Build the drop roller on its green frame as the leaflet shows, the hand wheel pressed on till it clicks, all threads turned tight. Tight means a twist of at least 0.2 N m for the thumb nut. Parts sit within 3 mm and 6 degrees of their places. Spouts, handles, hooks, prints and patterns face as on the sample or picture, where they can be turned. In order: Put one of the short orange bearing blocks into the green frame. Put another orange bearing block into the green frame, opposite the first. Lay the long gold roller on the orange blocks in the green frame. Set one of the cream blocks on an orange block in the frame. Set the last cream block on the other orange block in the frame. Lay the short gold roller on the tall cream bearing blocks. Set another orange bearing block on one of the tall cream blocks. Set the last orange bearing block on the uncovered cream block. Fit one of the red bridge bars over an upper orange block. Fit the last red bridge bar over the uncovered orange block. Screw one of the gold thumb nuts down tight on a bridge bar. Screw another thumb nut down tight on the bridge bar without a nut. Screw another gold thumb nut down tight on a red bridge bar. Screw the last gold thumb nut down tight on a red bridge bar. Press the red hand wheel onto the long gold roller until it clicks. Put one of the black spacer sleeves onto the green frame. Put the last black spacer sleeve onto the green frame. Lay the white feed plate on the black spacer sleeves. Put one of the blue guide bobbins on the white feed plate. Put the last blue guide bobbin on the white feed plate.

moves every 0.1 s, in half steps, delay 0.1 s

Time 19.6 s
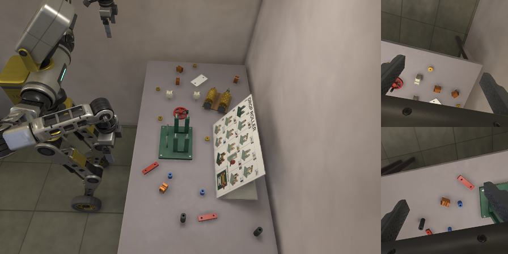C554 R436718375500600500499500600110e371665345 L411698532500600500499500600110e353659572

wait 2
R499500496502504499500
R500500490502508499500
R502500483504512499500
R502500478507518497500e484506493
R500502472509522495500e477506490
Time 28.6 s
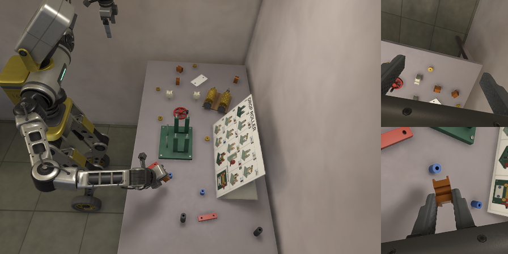C554 R483764369539582541574445539023e391706339 L411698532500600500499500600110e353659572

R505474516467448472500
R507474518467448472500
R508476519467448472500
R507476518467450472500
R505478519466450474500
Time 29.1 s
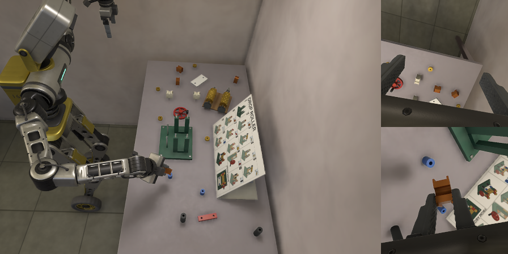C554 R485757374543583535530450581023e391704340 L411698532500600500499500600110e353659572

R506478521464448475500
R506480521464448478500e511486507
R506482521464448478500e511486507
R506482521464448478500e507492505
R506482521464448478500e511492507
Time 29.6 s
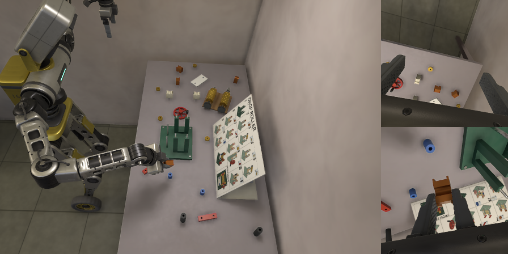C554 R486751379546584529477480595023e392702341 L411698532500600500499500600110e353659572

R508482522464448478500
R508484522462448479500
R508484522461448480500
R508482522462448482500
R506484523461450483500
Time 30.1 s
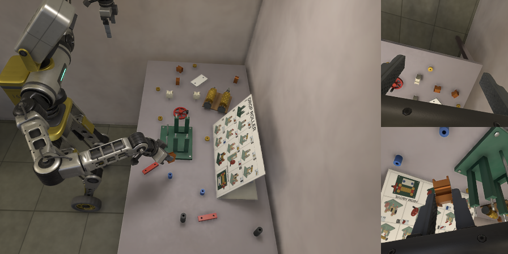C554 R488747385550583523434519573023e395700343 L411698532500600500499500600110e353659572

R506486523461450483500
R507486525461448483500e512484511
R509486524460448486500
R507486525460448486500
R507486525459448487500
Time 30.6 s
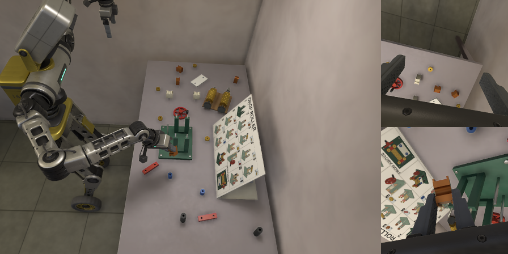C554 R491743391553583517416549522023e399697346 L411698532500600500499500600110e353659572

R507484525459448487500
R508484527459450487500
R508486529457450488500e519484521
R510486528457450488500e516480520
R510486528457450491500e518482522
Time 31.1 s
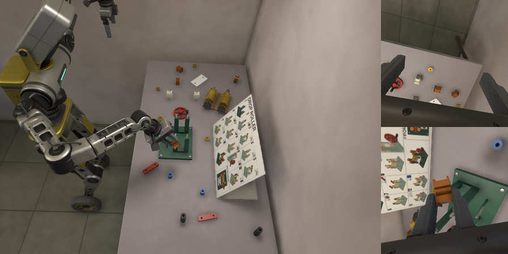C554 R493740398556582510426555462023e403694350 L411698532500600500499500600110e353659572

R508486529457450491500e519484523
R509486534457448491500e518482526
R510486535457448494500
R512484537457450494500
R511488540457452494500
